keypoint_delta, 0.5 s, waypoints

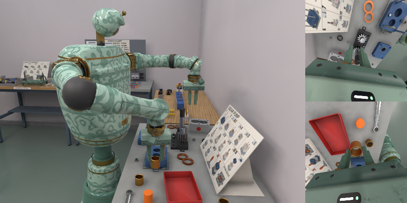R 13 454 758, -1 99 12, -100 0 -8, 36. L 221 341 1145, 0 100 1, -100 0 -3, 19. Base. Camera 621, 0 28 96, 100 0 0

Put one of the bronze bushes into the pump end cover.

R508444684492499495511499505 L500500500
